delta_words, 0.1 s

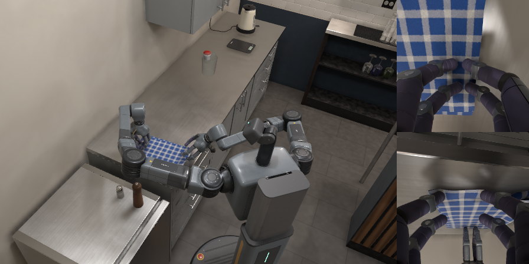R 37 1502 1409, -60 78 17, -27 0 -96, 56, tips 22 -38 176, 22 38 176, -22 38 176, -22 -38 176. L -243 1514 1459, 0 100 0, -94 0 33, 6, tips 22 7 175, 22 -18 176, -22 -9 176, -22 13 176. Camera 2449, 5 69 72, 100 -7 0

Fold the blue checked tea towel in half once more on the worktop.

R right 0t500500500i500501500m500500500r500501500 L close 6t500496500i500504500m500505500r500495500
